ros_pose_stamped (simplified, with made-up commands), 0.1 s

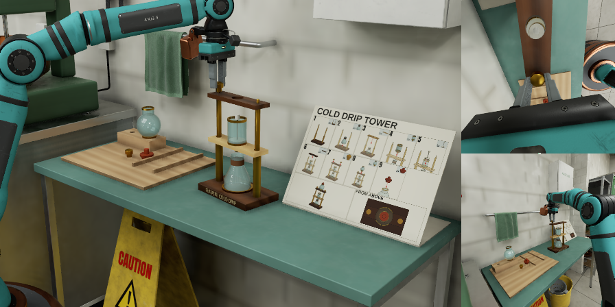R 748 -234 1105, 0 -1 -100, -97 -25 0, 26. Camera -262 -1679 1466, 56 77 -31, 81 -59 0
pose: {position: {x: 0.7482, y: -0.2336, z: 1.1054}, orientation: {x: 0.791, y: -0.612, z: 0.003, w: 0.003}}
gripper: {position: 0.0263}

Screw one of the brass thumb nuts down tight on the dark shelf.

pose: {position: {x: 0.7505, y: -0.2332, z: 1.1039}, orientation: {x: 0.566, y: -0.824, z: 0.002, w: -0.001}}
gripper: {position: 0.0000}
